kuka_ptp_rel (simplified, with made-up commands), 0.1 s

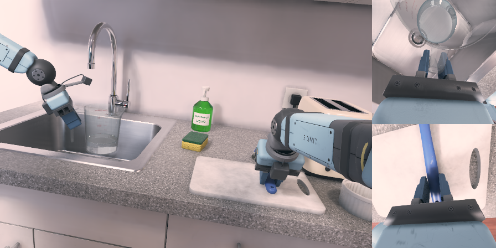R joints 72 4 -90 57 -110 51 -169, 752 75 943, 34 35 -87, 72 -69 0, 24. L joints 66 97 -98 113 75 -30 7, 435 594 956, 48 -12 -87, -25 -97 0, 22. Torso joints 387. Camera 207 -271 1234, 59 76 -29, 80 -59 10

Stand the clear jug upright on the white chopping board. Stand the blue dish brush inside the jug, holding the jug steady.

R: PTP_REL {A1 0.08, A2 0.06, A3 0.01, A4 0.14, A5 0.01, A6 0.07, A7 0.07}
R: GRIP(0.0)
L: GRIP(0.0)
